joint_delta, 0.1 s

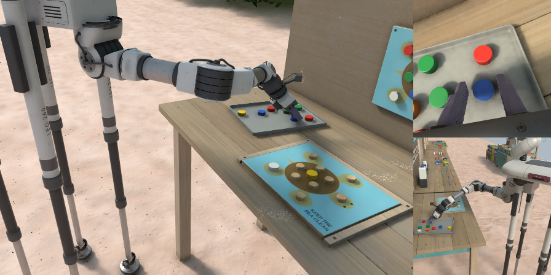R joints 12 90 -102 98 -129 55 65, 777 396 28, 53 39 -76, 59 -81 0, 42. Torso joints 648. Base. Camera 866 -817 570, -30 82 -49, 93 35 3

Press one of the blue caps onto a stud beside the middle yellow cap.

R500495497499493498502500
